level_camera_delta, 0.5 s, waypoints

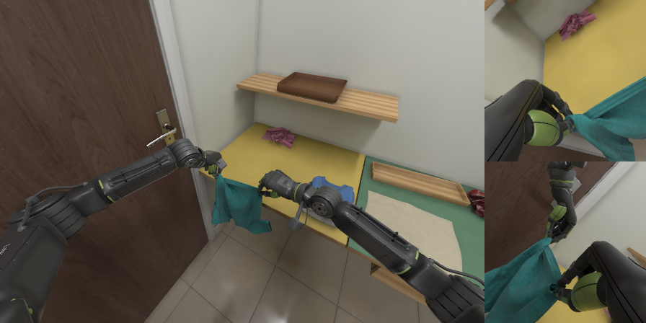R 66 494 416, -37 83 42, -66 -55 51, 0, tips 13 37 125, 17 51 126, 6 45 63, -10 43 56, -22 42 51. L -101 495 497, 3 100 7, -36 7 -93, 0, tips 18 -46 123, 21 -61 125, 3 -49 126, -13 -50 122, -28 -51 110. Base. Head 4 41. Camera 621, 0 65 76, 100 0 0

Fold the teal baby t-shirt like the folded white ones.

R502533503502499502500t503520493i503480491m500500500r500500500l501499500 L498532499501500500500t499487494i499508498m501506497r500500500l500499500 B500500500 E500501
